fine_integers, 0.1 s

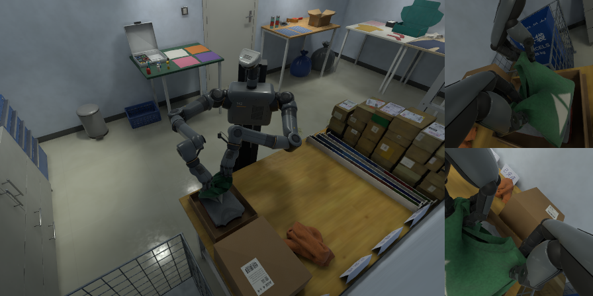R 668 -198 200, 0 1 -100, 62 78 0, 1, tips 15 32 123, 24 49 124, 6 49 125, -13 48 121. L 570 -110 200, 1 0 -100, -97 23 -1, 2, tips 18 -41 122, 25 -64 124, 6 -56 126, -13 -54 121. Base. Camera 1355 -42 1103, -73 -8 -68, -10 99 0
66771,-19830,20047,-10383,-29595,-82,52,1517,3155,12335,2360,4854,12431,560,4858,12533,-1262,4752,12056,57026,-10960,19994,-19420,24617,-47,209,1845,-4138,12246,2507,-6390,12354,560,-5603,12603,-1317,-5373,12102,0,0,0

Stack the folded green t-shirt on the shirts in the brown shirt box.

67724,-19236,18445,-10755,-29506,-81,52,2041,6167,11134,2258,3130,11621,560,3850,11986,-1213,4738,12046,58047,-10087,18276,-19135,24860,17,1,2034,-6500,11149,2446,-5311,12011,560,-4359,12057,-1325,-5361,12101,-1,0,2
